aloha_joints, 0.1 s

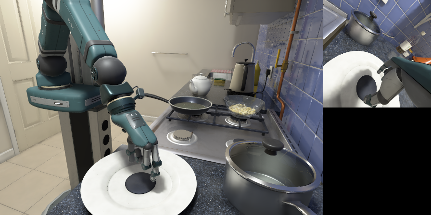R joints -60 41 89 15 0, 369 574 54, -2 -3 -100, 49 87 -4, 48, tips 15 4 124, 15 89 124, 6 43 75. Torso joints 663. Camera 716 735 336, -90 -30 -33, -32 95 2
[-1.054, 0.717, 1.558, 0.260, -0.001, 0.50, 0.015, 0.004, 0.124, 0.015, 0.089, 0.124, 0.006, 0.043, 0.075, 0.663]

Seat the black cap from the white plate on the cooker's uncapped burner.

[-1.052, 0.746, 1.560, 0.229, -0.003, 0.49, 0.014, 0.005, 0.124, 0.015, 0.090, 0.124, 0.006, 0.043, 0.075, 0.663]
